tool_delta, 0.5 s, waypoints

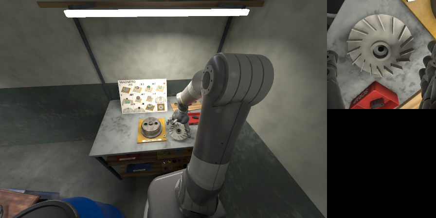R 118 674 483, -1 100 1, -69 -1 73, 152, tips 0 -93 176, 30 90 178, 0 91 178, -30 91 178. Camera 752, 0 70 71, 100 0 0

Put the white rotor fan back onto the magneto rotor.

R500500540t500500501i500499500m500500500r500500500
